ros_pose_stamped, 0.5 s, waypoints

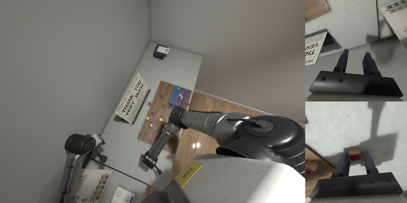R 150 28 24, 0 0 -100, -17 99 0, 40. L 400 190 298, 0 0 -100, 0 100 0, 40. Base. Head -40 69. Camera 203 -36 966, 28 -23 -93, -64 -77 0
right_pose: {position: {x: 0.1499, y: 0.0280, z: 0.0242}, orientation: {x: 0.083, y: -0.997, z: 0.001, w: 0.002}}
right_gripper: {position: 0.0397}
left_pose: {position: {x: 0.3996, y: 0.1898, z: 0.2976}, orientation: {x: 0.000, y: 1.000, z: 0.001, w: 0.000}}
left_gripper: {position: 0.0403}
base: {forward: 0.0000, left: 0.0000, turn_left: 0.000}
head: {pan: -0.694, tilt: 1.199}

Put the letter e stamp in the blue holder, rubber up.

right_pose: {position: {x: 0.1497, y: 0.0280, z: 0.0243}, orientation: {x: 0.083, y: -0.997, z: 0.001, w: 0.001}}
right_gripper: {position: 0.0018}
left_pose: {position: {x: 0.3997, y: 0.1898, z: 0.2976}, orientation: {x: 0.000, y: 1.000, z: 0.000, w: 0.000}}
base: {forward: 0.0000, left: 0.0001, turn_left: 0.000}
